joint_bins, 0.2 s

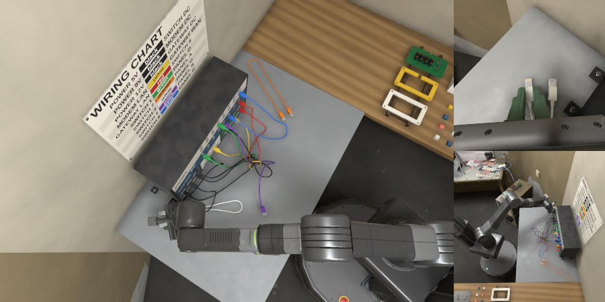R joints -46 64 48 4 40 -17, 645 528 784, 29 37 -88, 86 -51 7, 12. Torso joints 358. Base. Camera 436 434 1878, 23 -20 -95, -68 -73 -1

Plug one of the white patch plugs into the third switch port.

129 115 136 128 132 127 0 128 128 128 128
